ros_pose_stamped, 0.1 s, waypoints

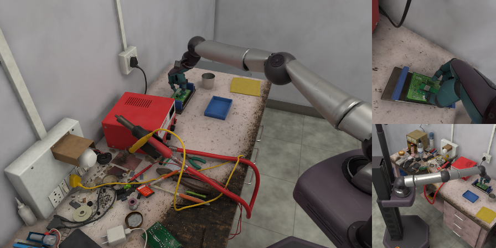R 803 218 57, -11 -7 -99, 86 50 -13, 18, tips 15 24 125, 15 70 125, 7 43 74, -10 40 66, -21 39 60. Camera -163 603 721, 71 -31 -64, -40 -91 -1
pose: {position: {x: 0.8026, y: 0.2183, z: 0.0569}, orientation: {x: -0.497, y: -0.865, z: 0.057, w: 0.029}}
gripper: {position: 0.0178}
thumb: {thumb_x: 0.0154, thumb_y: 0.0237, thumb_z: 0.1247}
index: {index_x: 0.0154, index_y: 0.0697, index_z: 0.1249}
middle: {middle_x: 0.0066, middle_y: 0.0434, middle_z: 0.0738}
ring: {ring_x: -0.0098, ring_y: 0.0403, ring_z: 0.0658}
little: {little_x: -0.0213, little_y: 0.0391, little_z: 0.0596}

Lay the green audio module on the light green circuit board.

pose: {position: {x: 0.7889, y: 0.2132, z: 0.1022}, orientation: {x: -0.497, y: -0.866, z: 0.057, w: 0.028}}
gripper: {position: 0.0183}
thumb: {thumb_x: 0.0155, thumb_y: 0.0238, thumb_z: 0.1248}
index: {index_x: 0.0154, index_y: 0.0695, index_z: 0.1249}
middle: {middle_x: 0.0065, middle_y: 0.0435, middle_z: 0.0734}
ring: {ring_x: -0.0099, ring_y: 0.0403, ring_z: 0.0656}
little: {little_x: -0.0207, little_y: 0.0391, little_z: 0.0589}
